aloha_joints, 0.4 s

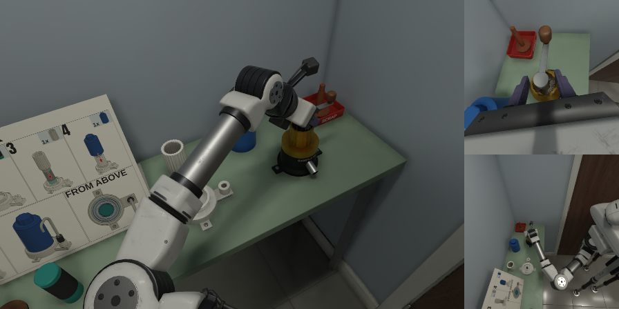R joints -41 91 72 113 75 62 9, 693 -260 156, 11 -68 -72, -99 -16 0, 50. Torso joints 535. Camera 349 152 601, 58 -35 -73, -58 -81 -7
[-0.720, 1.596, 1.263, 1.965, 1.315, 1.085, 0.153, 0.46, 0.535]

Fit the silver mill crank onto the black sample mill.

[-0.730, 1.621, 1.217, 1.952, 1.271, 1.119, 0.160, 0.56, 0.535]
